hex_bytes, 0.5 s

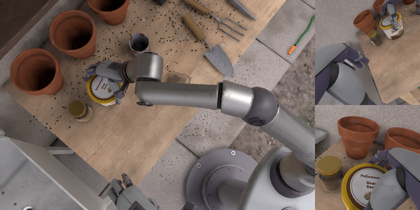R -180 880 228, -26 91 -33, -77 1 63, 106, tips 17 -11 135, 29 121 132, 6 117 137, -18 117 133. L -49 762 -97, 0 100 0, 79 0 -62, 106, tips 17 12 136, 28 -115 137, 5 -116 138, -18 -116 134. Camera 975, 0 98 19, 100 0 0

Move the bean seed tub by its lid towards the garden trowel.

69D5F85AF8417FD77D14A800800800800800800800800800800800800800800800800800800000800800800800800800800800800800800800
